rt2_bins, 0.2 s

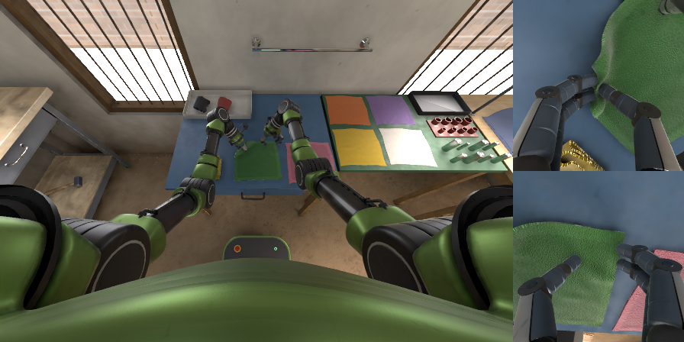R 667 -82 792, 1 -3 -100, 28 -96 3, 47, tips 0 -33 146, 12 32 147, -12 32 147. L 632 78 803, 20 -17 -96, -70 -71 -3, 1, tips 0 8 143, 12 -10 145, -12 -9 145. Base. Head 0 63. Camera 99 0 1575, 45 0 -89, 0 -100 0

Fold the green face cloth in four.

0 128 128 121 127 127 124 160 128 128 128 128 128 128 128 128 128 128 128 128 128 128 128 255 128 128 128 128 128 128 128 128 128 128 128 128 128 128
